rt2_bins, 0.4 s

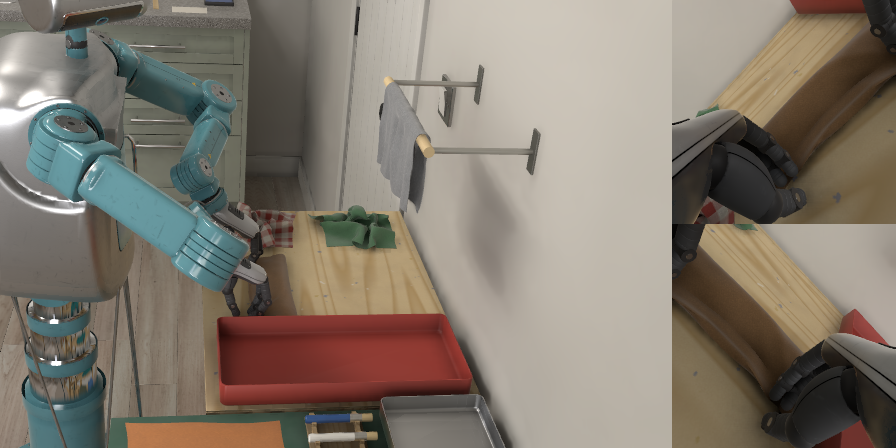R 368 -128 19, -3 0 -100, 100 6 -3, 14, tips 15 32 124, 21 61 125, 5 61 125. L 365 53 18, -3 0 -100, -100 4 3, 13, tips 15 -33 124, 21 -61 125, 4 -61 125. Base. Camera 262 -1662 1019, 15 87 -46, 99 -14 8

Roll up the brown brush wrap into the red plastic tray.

0 118 128 128 127 131 128 218 128 128 128 128 128 128 128 128 128 118 128 128 129 131 128 218 128 128 128 128 128 128 128 128 128 128 128 128
